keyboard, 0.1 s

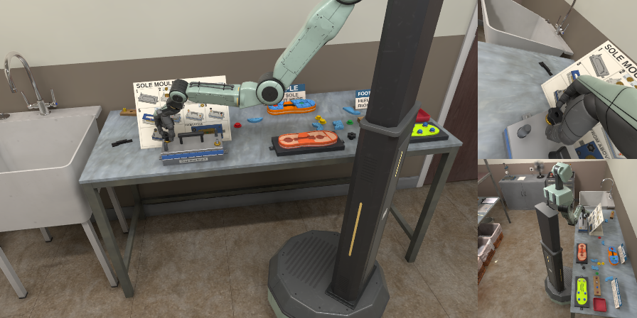R -343 728 1264, 0 100 -1, -71 0 71, 29, tips 20 23 148, 20 90 150, 8 52 90, -13 49 79. Base. Camera 825, -2 57 82, 100 4 0

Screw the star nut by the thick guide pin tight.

> r1 e3
